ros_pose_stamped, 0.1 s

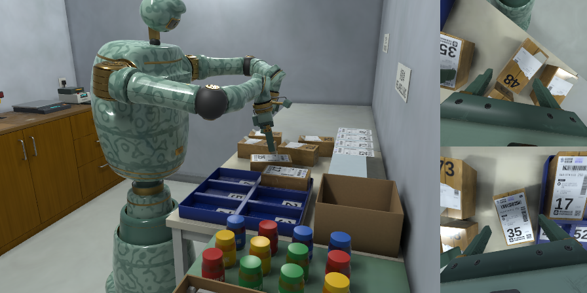R 486 76 122, 21 6 -98, 26 -97 -1, 100. L 409 238 137, -21 -5 -98, -37 93 4, 86. Base. Camera 753 -1065 475, -36 88 -30, 93 37 -2
right_pose: {position: {x: 0.4858, y: 0.0756, z: 0.1222}, orientation: {x: -0.986, y: -0.130, z: -0.106, w: 0.018}}
right_gripper: {position: 0.0999}
left_pose: {position: {x: 0.4094, y: 0.2383, z: 0.1366}, orientation: {x: 0.189, y: -0.976, z: 0.003, w: 0.108}}
left_gripper: {position: 0.0856}
base: {forward: 0.0000, left: 0.0000, turn_left: 0.000}

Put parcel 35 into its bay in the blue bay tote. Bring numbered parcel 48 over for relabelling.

right_pose: {position: {x: 0.4856, y: 0.0757, z: 0.1221}, orientation: {x: -0.986, y: -0.131, z: -0.106, w: 0.018}}
left_pose: {position: {x: 0.4021, y: 0.2483, z: 0.1313}, orientation: {x: 0.077, y: -0.984, z: -0.003, w: 0.159}}
left_gripper: {position: 0.1016}
base: {forward: 0.0000, left: -0.0001, turn_left: 0.000}
